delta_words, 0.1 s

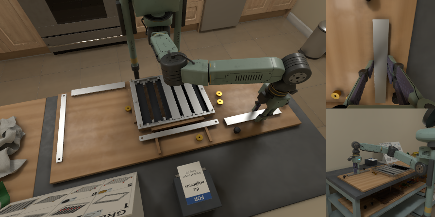R 381 634 393, 0 100 0, 24 0 -97, 33. Base. Camera 1556, -1 84 55, 100 1 0

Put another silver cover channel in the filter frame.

R left 3 up 29 cw 1 close 8 B500500500
